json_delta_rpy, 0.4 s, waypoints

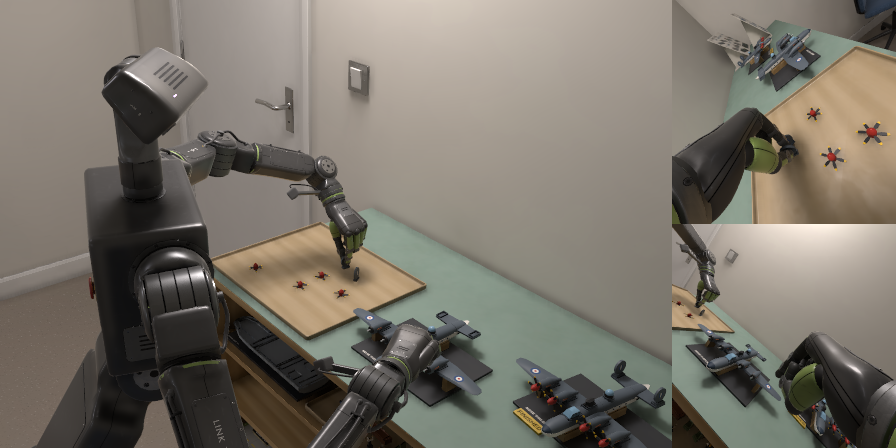R 440 -134 159, 45 46 -76, 55 53 65, 0, tips 21 44 80, 18 48 124, 6 44 74, -10 40 66, -22 38 59. L 504 423 54, 2 -9 -100, -35 93 -9, 0, tips 15 -41 124, 17 -55 125, 7 -43 64, -10 -41 57, -22 -41 52. Base. Camera -28 -1123 969, 28 85 -45, 95 -31 1

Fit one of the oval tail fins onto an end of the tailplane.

{"right": {"position": {"x": -0.2, "y": -0.6, "z": 0.0}, "rotation": {"roll": 0.1, "pitch": 0.0, "yaw": 0.0}, "thumb": {"thumb_x": 0.0, "thumb_y": 0.1, "thumb_z": 0.1}, "index": {"index_x": -0.6, "index_y": -0.1, "index_z": 0.1}, "middle": {"middle_x": 0.2, "middle_y": 0.1, "middle_z": 0.8}, "ring": {"ring_x": 0.0, "ring_y": 0.0, "ring_z": -0.1}, "little": {"little_x": 0.0, "little_y": 0.0, "little_z": -0.1}}, "left": {"position": {"x": 26.9, "y": -63.7, "z": 50.8}, "rotation": {"roll": 0.5, "pitch": 0.2, "yaw": -0.1}, "thumb": {"thumb_x": 0.8, "thumb_y": -10.2, "thumb_z": -3.8}, "index": {"index_x": 1.7, "index_y": 10.1, "index_z": -4.0}, "middle": {"middle_x": 0.0, "middle_y": -1.0, "middle_z": -1.7}, "ring": {"ring_x": -0.5, "ring_y": -1.7, "ring_z": -1.1}, "little": {"little_x": 0.3, "little_y": 0.0, "little_z": 0.0}}, "base": {"forward": 0.0, "left": -0.2, "turn_left": 0.0}}
